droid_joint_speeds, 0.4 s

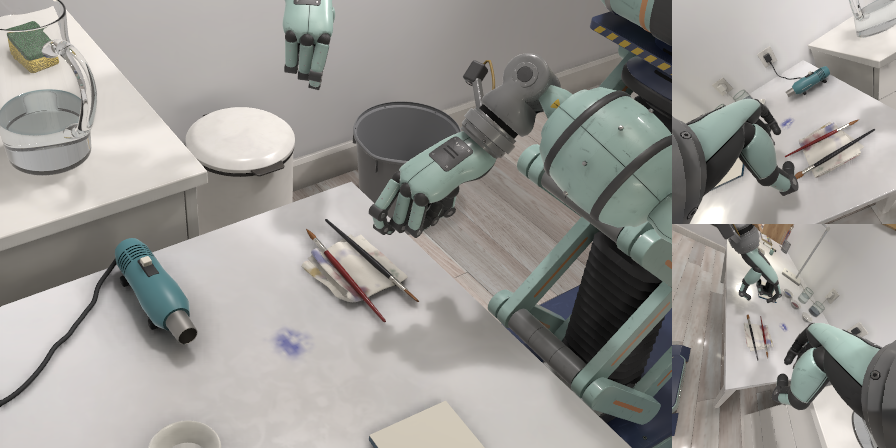R joints 56 51 -35 109 83 -84 -9, 525 -222 173, 0 1 -100, 58 81 0, 9, tips 18 30 107, 18 64 108, 7 44 74, -10 41 66. L joints 68 26 -71 115 32 -93 78, 546 25 105, 11 -9 -99, -99 -1 -11, 30, tips 16 -15 110, 16 -77 109, 7 -43 73, -10 -40 65. Torso joints 275. Camera 1090 647 786, -44 -63 -64, -84 54 5

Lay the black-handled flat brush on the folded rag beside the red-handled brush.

[0.00, 0.00, 0.00, 0.00, 0.00, 0.00, 0.00, 0.91, 0.000, 0.000, 0.000, 0.000, 0.000, 0.000, 0.000, 0.000, 0.000, 0.000, 0.000, 0.000, 0.04, 0.23, 0.15, 0.17, 0.17, -0.03, -0.10, 0.64, -0.001, -0.002, -0.003, 0.000, 0.000, 0.000, 0.000, 0.000, 0.000, 0.000, 0.000, 0.000, 0.000]
